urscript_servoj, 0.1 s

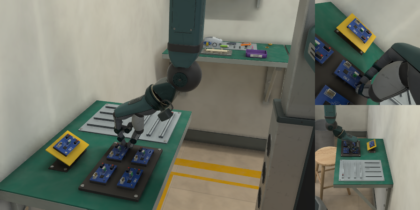R joints 95 60 120 -44 -1, 36 -493 29, -2 -14 -99, -7 -99 14, 0, tips 15 36 124, 16 55 126, 7 44 72. Torso joints 755. Base. Camera 647 -251 427, -88 -23 -41, -25 97 0
servoj([1.6500, 1.0392, 2.0926, -0.7730, -0.0135])
rq_move(255)
set_thumb([0.015, 0.036, 0.124])
set_index([0.016, 0.055, 0.126])
set_middle([0.007, 0.044, 0.072])
set_torso([0.755])
set_base([0.000, 0.000, 0.0000])

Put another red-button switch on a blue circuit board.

servoj([1.6500, 1.0459, 2.0880, -0.7754, -0.0136])
set_thumb([0.016, 0.038, 0.124])
set_index([0.016, 0.053, 0.125])
set_base([0.000, 0.000, -0.0001])
